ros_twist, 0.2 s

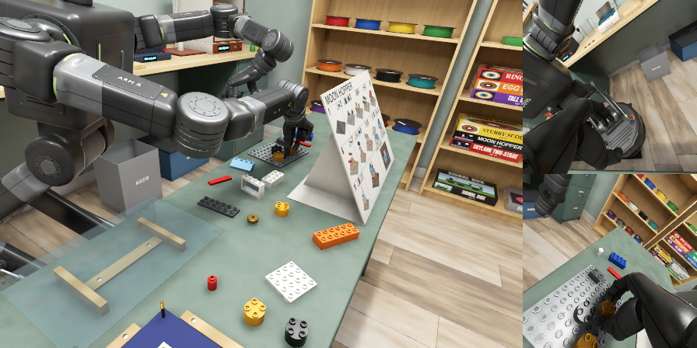R 589 119 786, -1 2 -100, 42 91 2, 26, tips 15 25 124, 24 65 125, 6 66 124, -10 43 56, -22 42 51. L 418 199 881, 0 0 -100, 99 -16 0, 46, tips 15 -16 124, 24 -77 125, 6 -77 125, -10 -40 66, -22 -40 59. Base. Camera 492 -760 1173, 1 87 -49, 100 3 8

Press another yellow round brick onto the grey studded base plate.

right_twist: {linear: {x: -0.001, y: 0.002, z: 0.005}, angular: {x: 0.00, y: 0.00, z: 0.00}}
right_gripper: {position: 0.028}
right_thumb: {thumb_x: 0.002, thumb_y: -0.010, thumb_z: 0.001}
right_index: {index_x: 0.001, index_y: 0.007, index_z: 0.001}
right_middle: {middle_x: 0.000, middle_y: 0.009, middle_z: 0.001}
right_ring: {ring_x: 0.000, ring_y: 0.000, ring_z: 0.000}
right_little: {little_x: 0.000, little_y: 0.000, little_z: 0.000}
left_twist: {linear: {x: 0.000, y: 0.000, z: 0.000}, angular: {x: 0.00, y: 0.00, z: 0.00}}
left_gripper: {position: 0.046}
left_thumb: {thumb_x: 0.000, thumb_y: 0.000, thumb_z: 0.000}
left_index: {index_x: 0.000, index_y: 0.000, index_z: 0.000}
left_middle: {middle_x: 0.000, middle_y: 0.000, middle_z: 0.000}
left_ring: {ring_x: 0.000, ring_y: 0.000, ring_z: 0.000}
left_little: {little_x: 0.000, little_y: 0.000, little_z: 0.000}
cmd_vel: {linear: {x: 0.000, y: 0.000}, angular: {z: 0.00}}
